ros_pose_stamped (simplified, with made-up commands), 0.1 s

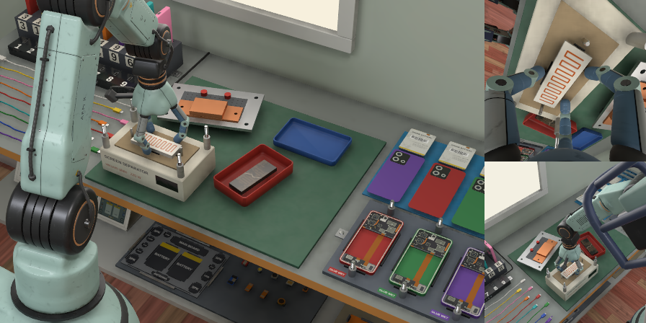R 374 94 93, -1 0 -100, 100 2 -1, 65, tips 0 -42 147, 34 20 146, -35 20 146. Base. Camera -679 -787 1222, 63 40 -66, 52 -85 -2
pose: {position: {x: 0.3742, y: 0.0938, z: 0.0927}, orientation: {x: -0.700, y: -0.714, z: 0.002, w: 0.004}}
gripper: {position: 0.0653}
thumb: {thumb_x: 0.0000, thumb_y: -0.0419, thumb_z: 0.1468}
index: {index_x: 0.0343, index_y: 0.0203, index_z: 0.1463}
middle: {middle_x: -0.0348, middle_y: 0.0202, middle_z: 0.1462}
base: {forward: 0.0000, left: 0.0000, turn_left: 0.000}

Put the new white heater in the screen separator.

pose: {position: {x: 0.3741, y: 0.0938, z: 0.0931}, orientation: {x: -0.700, y: -0.714, z: 0.002, w: 0.004}}
gripper: {position: 0.0681}
thumb: {thumb_x: 0.0000, thumb_y: -0.0402, thumb_z: 0.1467}
index: {index_x: 0.0357, index_y: 0.0205, index_z: 0.1470}
middle: {middle_x: -0.0396, middle_y: 0.0224, middle_z: 0.1470}
base: {forward: 0.0000, left: -0.0001, turn_left: 0.000}
